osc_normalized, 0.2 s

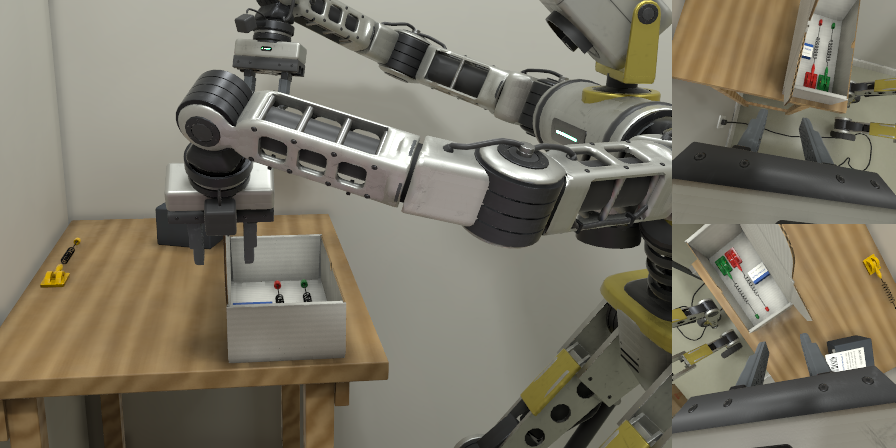R 531 -255 270, 14 26 -96, 94 -35 4, 45. L 589 188 187, 0 -51 -86, -100 0 0, 45. Base. Camera 562 1063 485, -11 -95 -29, -99 11 1

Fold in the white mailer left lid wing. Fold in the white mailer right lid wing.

[0.155, -0.101, -0.072, 0.008, 0.029, 0.218, 0.18, 0.000, 0.000, 0.000, 0.000, 0.000, 0.000, 0.18, 0.000, 0.000, 0.000]
